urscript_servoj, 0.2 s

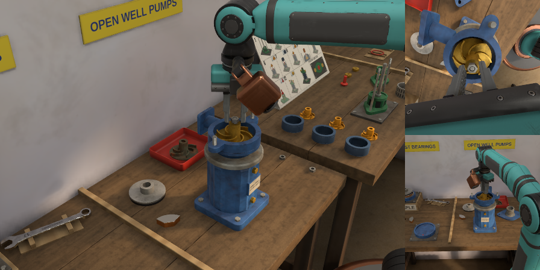R joints 6 -13 107 0 85 -111, 524 -47 1009, 0 0 -100, -96 -27 0, 26. Camera 348 779 1480, 25 -81 -53, -96 -29 -1
servoj([0.1021, -0.2226, 1.8686, 0.0001, 1.4920, -1.9427])
rq_move(195)

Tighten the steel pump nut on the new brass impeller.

servoj([0.1032, -0.2220, 1.8682, 0.0007, 1.4930, -2.3015])
